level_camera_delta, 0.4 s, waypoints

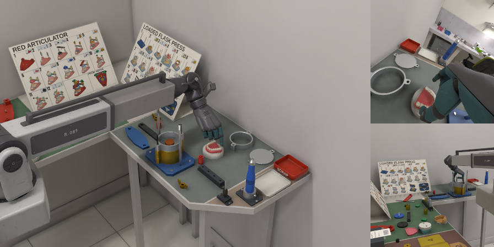R 102 1113 1494, 17 98 10, 47 1 -89, 42, tips 15 6 122, 15 89 122, 6 36 87, -8 31 78, -18 32 70. Base. Camera 2029, -1 57 82, 100 1 0

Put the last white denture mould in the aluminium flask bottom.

R500535501500502500501t500500500i500501500m500500500r500500499l500500500 B500500500
